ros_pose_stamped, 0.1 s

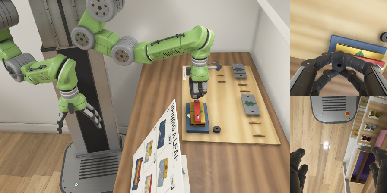R 316 38 92, 0 0 -100, 0 100 0, 126, tips 18 -74 147, 18 74 147, -18 74 147, -18 -74 147. L 228 519 97, 0 0 -100, 100 -3 0, 0, tips 20 3 144, 18 -3 144, -18 -4 145, -18 8 145. Base. Camera 1057 242 755, -79 6 -61, 12 99 -7
right_pose: {position: {x: 0.3155, y: 0.0379, z: 0.0920}, orientation: {x: 0.000, y: -1.000, z: 0.001, w: 0.001}}
right_gripper: {position: 0.1261}
right_thumb: {thumb_x: 0.0184, thumb_y: -0.0738, thumb_z: 0.1467}
right_index: {index_x: 0.0184, index_y: 0.0736, index_z: 0.1467}
right_middle: {middle_x: -0.0184, middle_y: 0.0736, middle_z: 0.1467}
right_ring: {ring_x: -0.0184, ring_y: -0.0736, ring_z: 0.1467}
left_pose: {position: {x: 0.2276, y: 0.5187, z: 0.0967}, orientation: {x: -0.718, y: -0.696, z: -0.001, w: 0.001}}
left_gripper: {position: 0.0000}
left_thumb: {thumb_x: 0.0198, thumb_y: 0.0032, thumb_z: 0.1445}
left_index: {index_x: 0.0184, index_y: -0.0031, index_z: 0.1438}
left_middle: {middle_x: -0.0184, middle_y: -0.0036, middle_z: 0.1449}
left_ring: {ring_x: -0.0184, ring_y: 0.0082, ring_z: 0.1453}
base: {forward: 0.0000, left: 0.0000, turn_left: 0.000}

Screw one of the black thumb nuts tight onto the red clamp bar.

right_pose: {position: {x: 0.3157, y: 0.0380, z: 0.0918}, orientation: {x: 0.000, y: -1.000, z: 0.000, w: 0.000}}
left_pose: {position: {x: 0.2278, y: 0.5187, z: 0.0961}, orientation: {x: -0.718, y: -0.696, z: 0.002, w: 0.000}}
left_thumb: {thumb_x: 0.0179, thumb_y: -0.0056, thumb_z: 0.1396}
left_index: {index_x: 0.0184, index_y: 0.0103, index_z: 0.1366}
left_middle: {middle_x: -0.0184, middle_y: 0.0131, middle_z: 0.1359}
left_ring: {ring_x: -0.0184, ring_y: -0.0092, ring_z: 0.1369}
base: {forward: -0.0001, left: 0.0001, turn_left: 0.000}
